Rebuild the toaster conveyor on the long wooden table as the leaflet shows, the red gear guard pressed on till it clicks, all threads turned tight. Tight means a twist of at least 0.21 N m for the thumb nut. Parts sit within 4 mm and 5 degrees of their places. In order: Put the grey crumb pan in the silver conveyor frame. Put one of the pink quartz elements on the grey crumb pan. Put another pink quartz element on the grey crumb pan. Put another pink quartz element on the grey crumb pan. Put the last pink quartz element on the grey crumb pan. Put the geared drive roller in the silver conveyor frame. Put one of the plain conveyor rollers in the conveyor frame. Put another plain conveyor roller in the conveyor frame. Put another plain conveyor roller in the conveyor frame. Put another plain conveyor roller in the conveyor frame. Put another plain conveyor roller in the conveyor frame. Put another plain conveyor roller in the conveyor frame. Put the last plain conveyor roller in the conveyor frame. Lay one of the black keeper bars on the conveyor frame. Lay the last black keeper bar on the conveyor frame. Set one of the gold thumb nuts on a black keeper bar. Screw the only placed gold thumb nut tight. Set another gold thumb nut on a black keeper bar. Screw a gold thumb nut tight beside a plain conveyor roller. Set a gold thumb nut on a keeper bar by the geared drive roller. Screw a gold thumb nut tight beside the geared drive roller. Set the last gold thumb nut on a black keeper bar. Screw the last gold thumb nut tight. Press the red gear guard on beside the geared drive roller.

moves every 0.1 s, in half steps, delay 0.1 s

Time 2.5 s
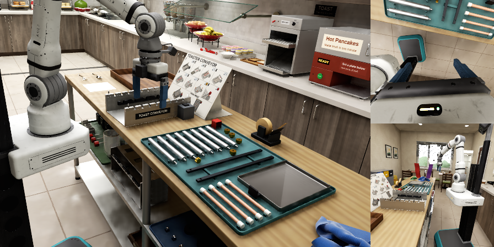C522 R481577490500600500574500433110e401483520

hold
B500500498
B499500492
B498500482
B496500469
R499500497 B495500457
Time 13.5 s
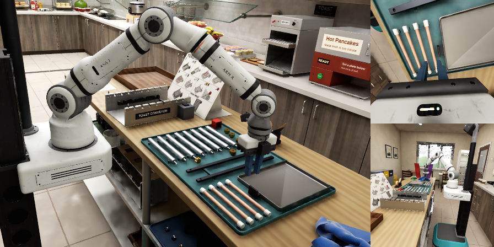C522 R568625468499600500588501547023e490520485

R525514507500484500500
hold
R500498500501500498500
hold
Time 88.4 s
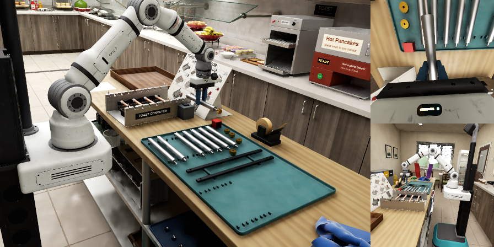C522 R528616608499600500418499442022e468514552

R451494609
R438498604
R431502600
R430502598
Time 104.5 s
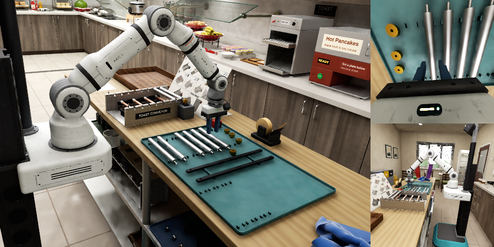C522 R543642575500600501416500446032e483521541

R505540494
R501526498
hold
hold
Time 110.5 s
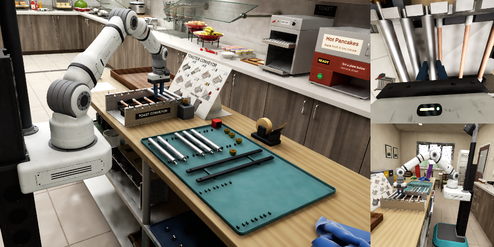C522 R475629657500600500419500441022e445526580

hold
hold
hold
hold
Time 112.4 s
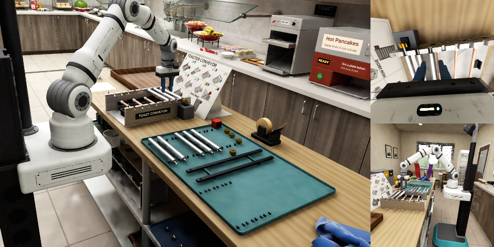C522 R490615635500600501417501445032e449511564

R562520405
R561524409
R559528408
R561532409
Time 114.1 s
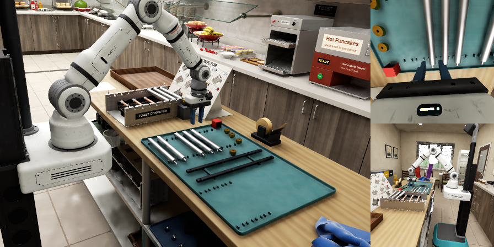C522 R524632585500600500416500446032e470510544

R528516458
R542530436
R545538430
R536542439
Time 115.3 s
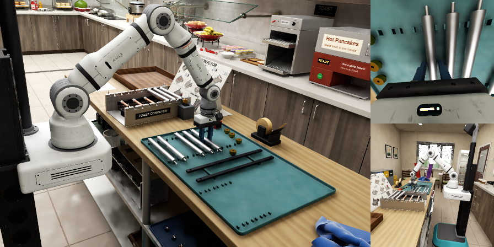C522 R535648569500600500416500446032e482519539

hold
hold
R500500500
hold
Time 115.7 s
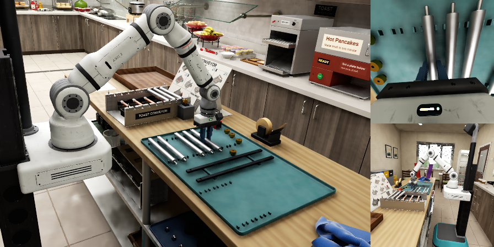C522 R535648569500600500416500446022e482519539

hold
R500474500
R497444503
R487414514500500500500
R471402526
R453406547500496500500
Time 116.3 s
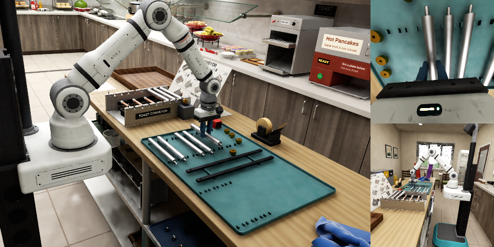C522 R534639569500600500416500446022e478513538

R437420562
R428438573499494502500
R425448578
R423458584500496500500
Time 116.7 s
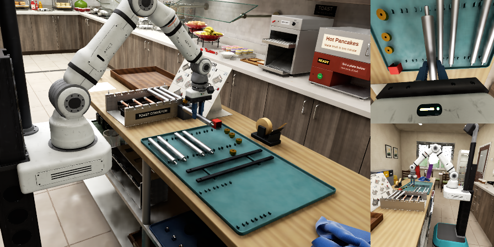C522 R522622581500600500417500444022e465504539

R421466587500496500500
R422476590502496501500
R425484594
R429492595
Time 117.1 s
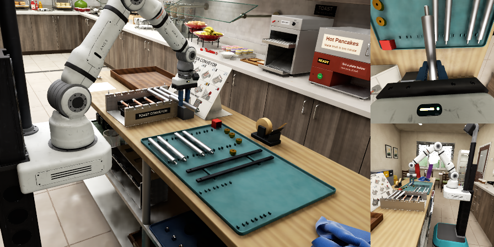C522 R505615600500600500419500441022e453501546

R430498598
R430502598
R430502598
R431502594
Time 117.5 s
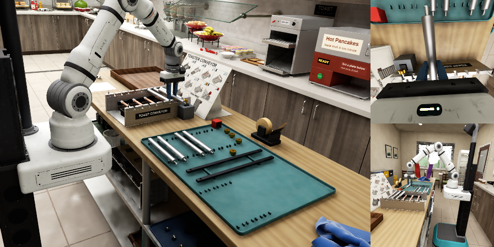C522 R490615619500600500419500441022e447504556

R437502588
R450502567
R466500546
R483500523
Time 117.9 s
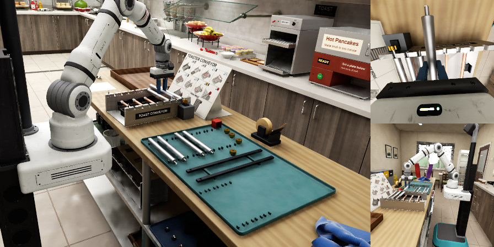C522 R479615634500600500419500441022e444508563

hold
hold
hold
hold
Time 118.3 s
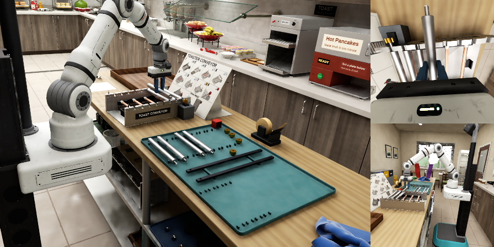C522 R477615637500600500419500441022e443509565

hold
R488500517
R473504536
R457510557
R452518564
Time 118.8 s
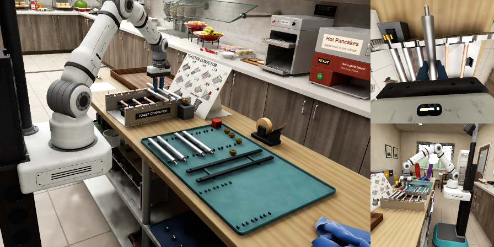C522 R475616640500600501419500441022e442510567

R461532553
R476544533
R489544515
R497536503
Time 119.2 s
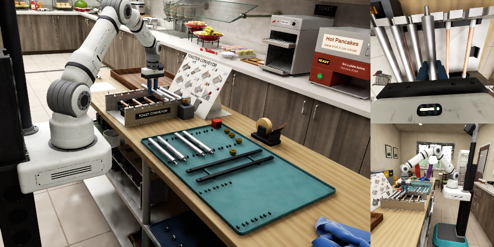C522 R467623651500600500419500441022e440518575

R500528500
R501524498
R501514498
hold
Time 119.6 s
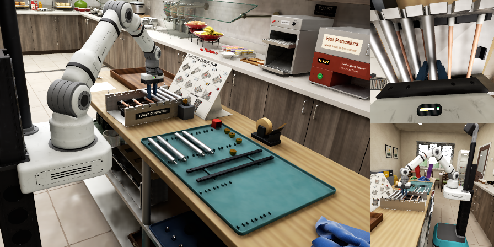C522 R466629651500600500419500441022e440520577

hold
hold
R500500500500500500510
hold
hold
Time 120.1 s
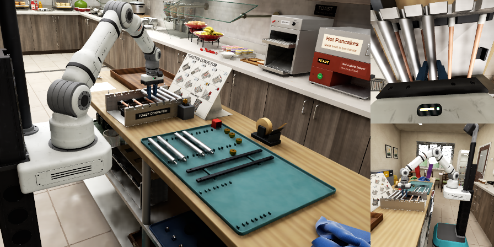C522 R466629651500600500419500441022e441520577

hold
hold
hold
hold
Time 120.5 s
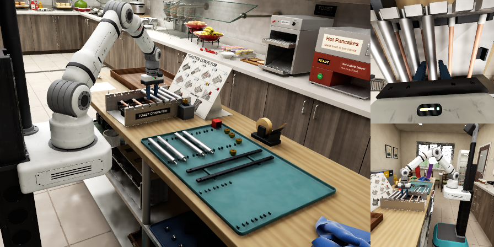C522 R466629651500600500419500441032e441520577

hold
hold
hold
hold
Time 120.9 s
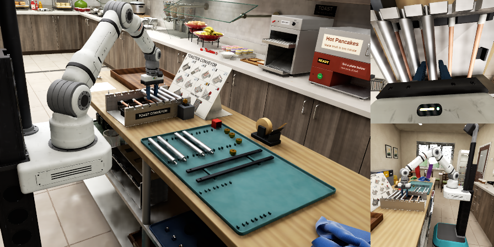C522 R466629651500600500419500441032e441520577

R500474500
R502450496
R513430480
R529432454500502500500
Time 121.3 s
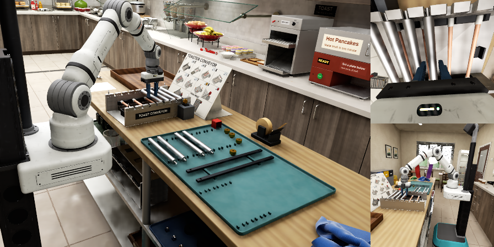C522 R467625651500600501419500441032e440518575

R547450429500506500500
R555476413497506501500
R560498406497506501500
R561508407
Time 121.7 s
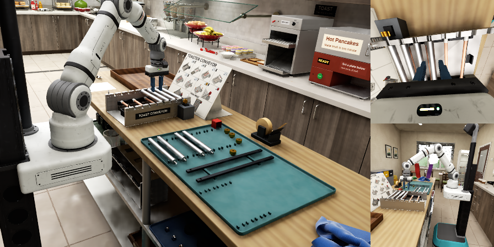C522 R476615636500600500417500444032e444507563

R560516404500504500500
R560520404
R560526406
R561528409
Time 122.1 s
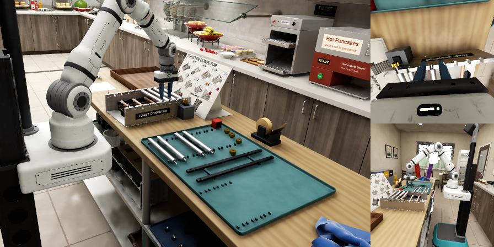C522 R487618620499600501416500446032e448504556

R559532408498502499500
R559532408
R558534410
R558534410
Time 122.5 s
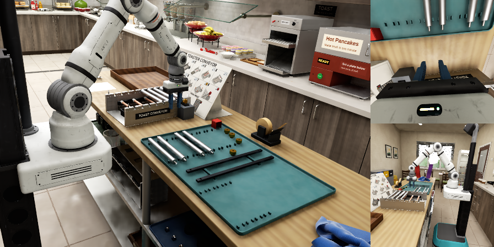C522 R501624599500600500415500447032e457503548

R556532413
R551530420
R539522438
R526516457
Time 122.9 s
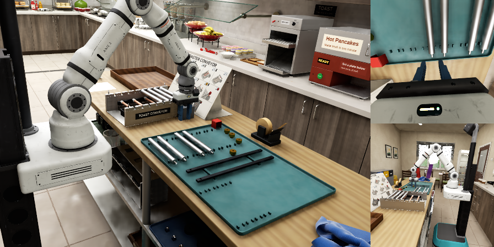C522 R512631583500600500415500447032e464505542

R513506480
R505502494
R500500500
hold
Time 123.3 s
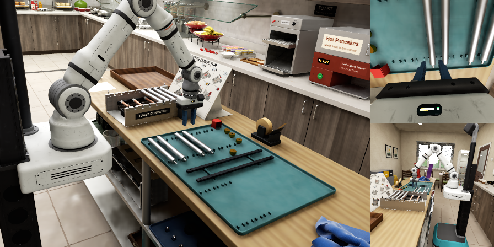C522 R515632579500600500415500447032e465505541

hold
hold
R513506482
R525516459
R540528435
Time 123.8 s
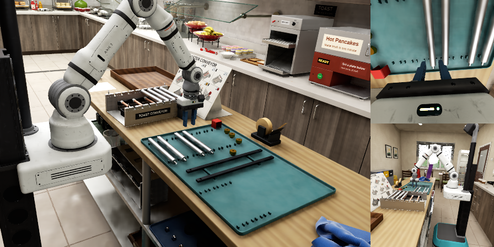C522 R517634575500600500415500447032e467506540

R544538427
R538542440
R524546460
R513544482
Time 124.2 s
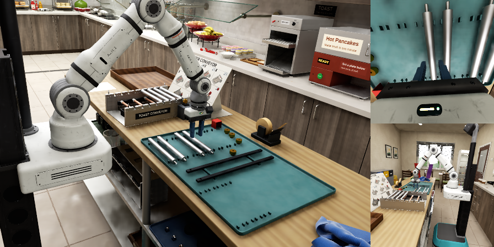C522 R524641564500600500415500447032e474509536

R503542493
R501526498
hold
hold
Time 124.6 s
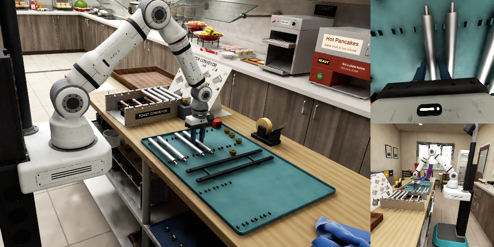C522 R526648563500600500415500447032e478514537

R500500500500498500468
hold
R500500500500500500500
hold
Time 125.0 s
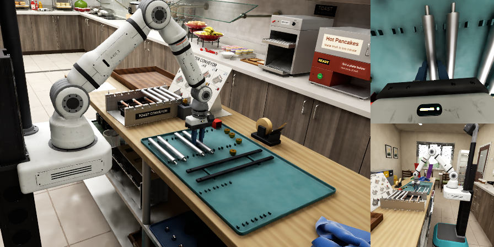C522 R525648563500600500416500446023e478514537

hold
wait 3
R500472500
R497444503
R487414514
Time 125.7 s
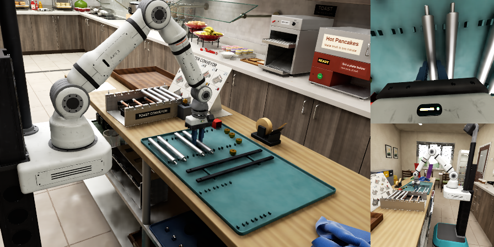C522 R526647563500600500416500446022e478513537

R472404527500498500500
R455406546500496500500
R440420561500494500500
R430438574
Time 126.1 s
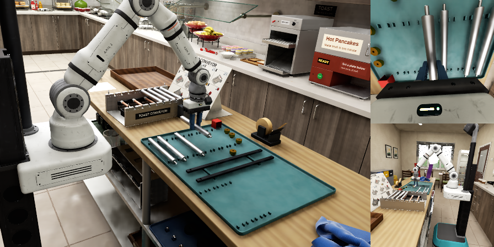C522 R521629568500600500416500445022e466503534

R426450581499496502500
R425458585499496502500
R426466587502496501500
R426476592502496501500
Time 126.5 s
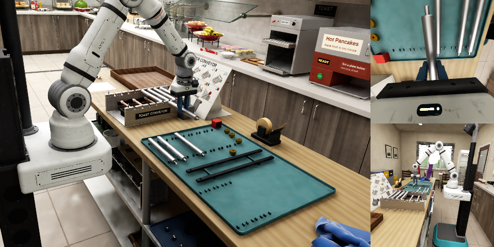C522 R506618583500600499418500443022e454497538

R427484594
R428492597
R430498598
R429502595
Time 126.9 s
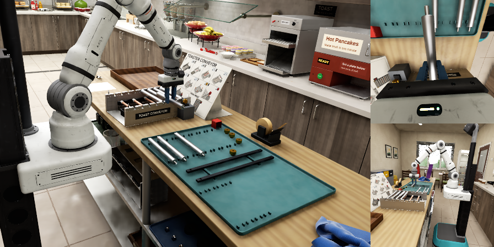C522 R491614601500600500419500441022e447497545

R431504596
R433504595
R437502588
R452500568
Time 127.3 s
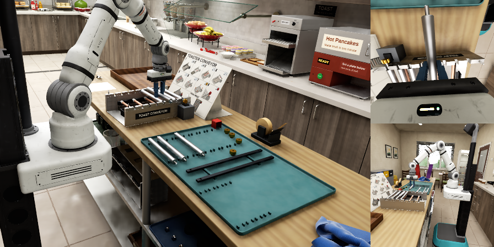C522 R475615623500600500419500441022e441502557

R466500546
R483500523
hold
hold
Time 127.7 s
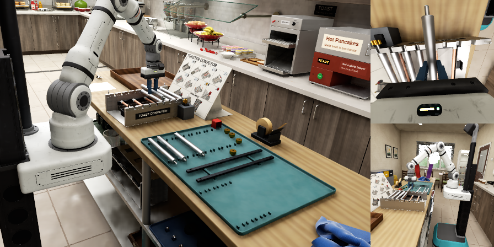C522 R469616631500600500419500441022e439504561

hold
hold
hold
R488500517
R475504537
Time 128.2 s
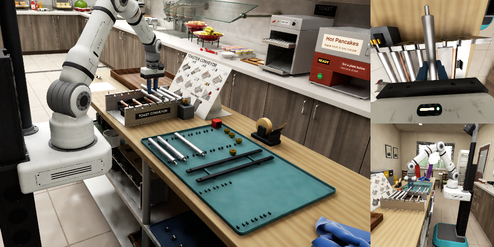C522 R469616631500600500419500441022e439504561

R459512558
R452520564
R462530551
R476542533
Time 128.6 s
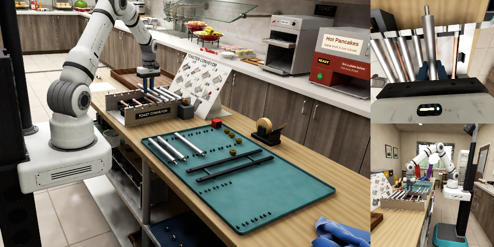C522 R462618640500600500419500441022e436508567

R490544513
R498538505
R500528500
R500522500
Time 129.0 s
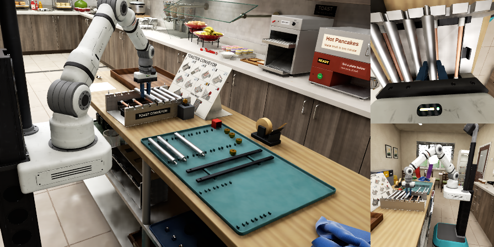C522 R458627645500600500419500441022e436514573

R499514497
hold
hold
hold
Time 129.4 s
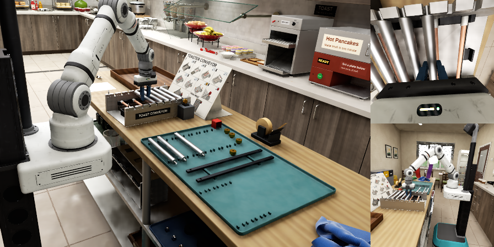C522 R458629645500600500419500441022e436515574

R500500500500500500510
hold
hold
hold
hold
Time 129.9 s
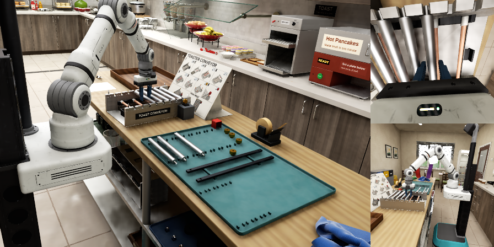C522 R458629645500600500419500441032e436515574

hold
hold
hold
hold
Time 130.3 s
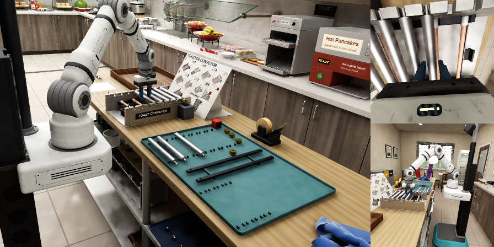C522 R458629645500600500419500441032e436515574

hold
hold
hold
R500474500
R502450496
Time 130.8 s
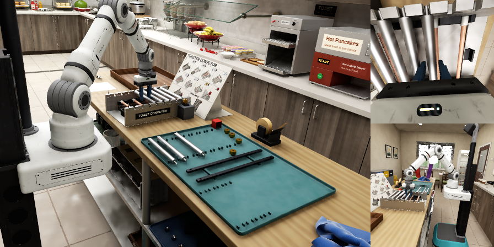C522 R458629645500600500419500441032e436515574

R514430478500502500500
R528432453500504500500
R545450430500506500500
R554476414
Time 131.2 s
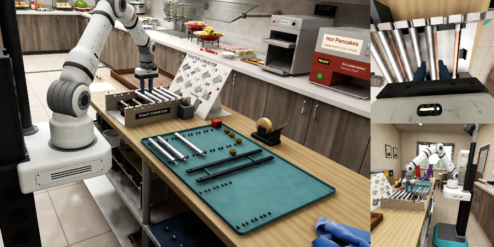C522 R461618641500600500418500442032e436508567

R560496406498504499500
R560506404498504499500
R560514404500504500500
R560520406500504500500
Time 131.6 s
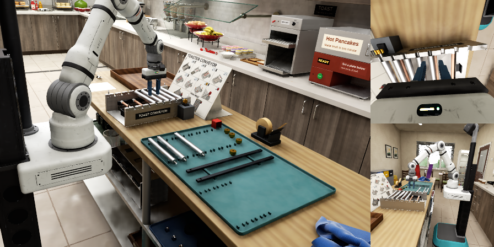C522 R474616621500600500417500445032e441500554

R559526408
R556530409
R557532407
R559532408
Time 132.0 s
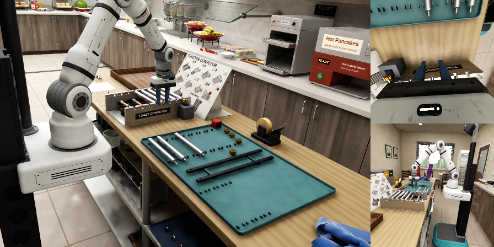C522 R486621602500600500416500446032e448498547

R558532410
R557534412
R555532413
R549530419
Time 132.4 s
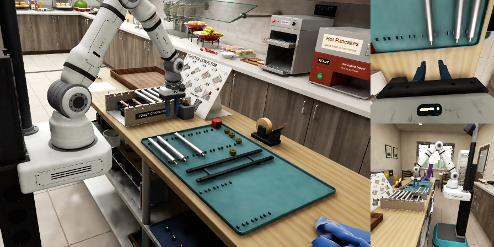C522 R498628584500600501416500446032e456499541

R537524438
R525516459
R513506480
hold
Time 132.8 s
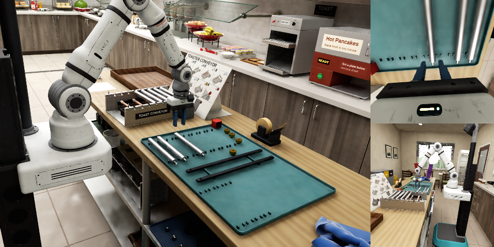C522 R505632574500600501416500446032e460500538

R500500500
hold
hold
hold
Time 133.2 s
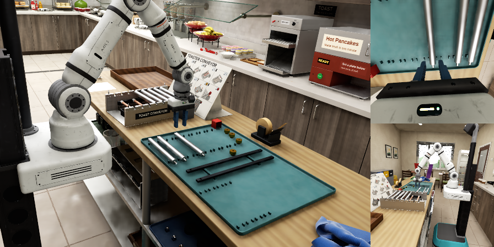C522 R506633573500600500416500446032e461501538

R512506479
R526516457
R540530435
R545538430
R536544439
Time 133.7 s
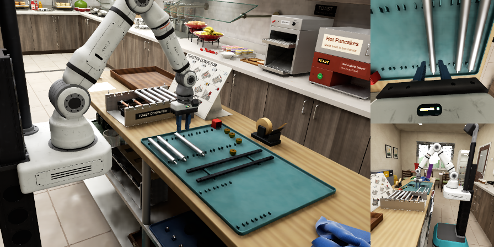C522 R511637564500600500416500446032e467503534

R524544460
R511544481
R505542494
R501528498
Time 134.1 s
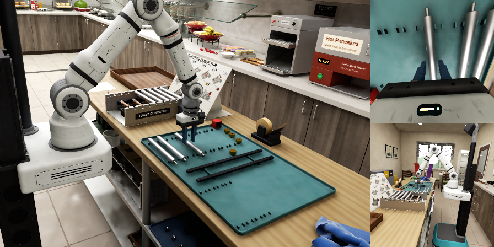C522 R516644557500600500416500446032e473507533

hold
hold
hold
R499500502500500500468
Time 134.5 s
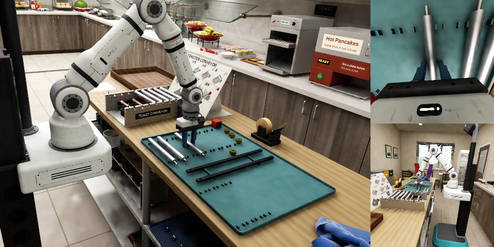C522 R516648557500600500416500446032e475509534

hold
hold
hold
hold
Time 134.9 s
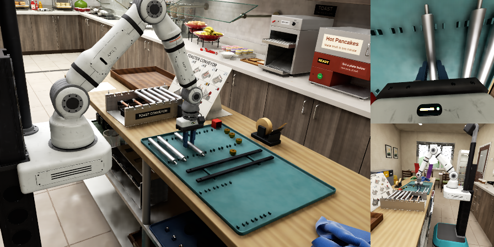C522 R516648557500600500416500446022e475509535

hold
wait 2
R500472500
R499444502
R488414512
